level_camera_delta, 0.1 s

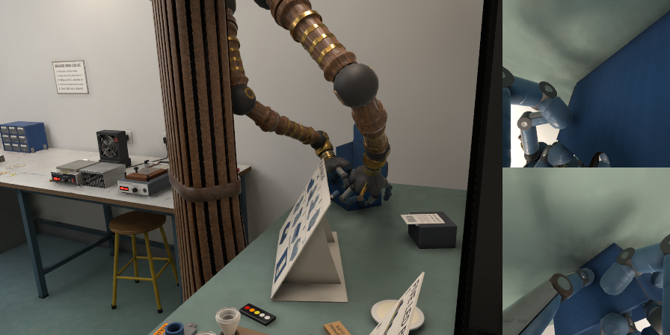R 388 594 1546, -4 85 52, -28 -51 82, 14, tips 0 1 178, 34 0 132, 2 35 125, -98 -6 178. L 345 588 1576, 30 69 -66, 9 67 74, 14, tips 0 0 179, 33 0 131, -1 -34 132, -34 0 132. Base. Camera 629, -1 27 96, 100 5 0

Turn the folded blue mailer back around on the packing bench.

R503509501497500500499t500501499i500500500m497500507r498505500 L501501501500500500499t500500500i501500500m501500500r500500500 B500500500
